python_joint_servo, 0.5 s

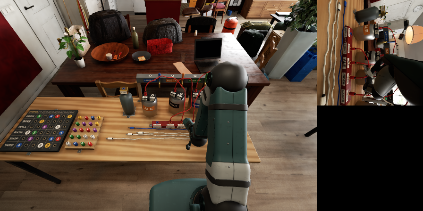R joints 4 44 141 -61 -48, 506 -47 189, 42 -48 -77, 83 54 11, 2, tips 18 35 105, 18 59 108, 7 45 63. Torso joints 801. Base. Camera 18 172 949, 65 -1 -76, -1 -100 0
arm.servo_j([0.070, 0.766, 2.454, -1.070, -0.844])
arm.gripper.move(0.002)
arm.move_thumb(0.018, 0.035, 0.105)
arm.move_index(0.018, 0.059, 0.108)
arm.move_middle(0.007, 0.045, 0.063)
torso.move(0.801)
base.move(0.000, 0.000, 0.000)

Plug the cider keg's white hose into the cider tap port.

arm.servo_j([0.089, 0.444, 2.470, -0.907, -1.014])
arm.gripper.move(0.000)
arm.move_thumb(0.021, 0.058, 0.091)
arm.move_index(0.023, 0.036, 0.091)
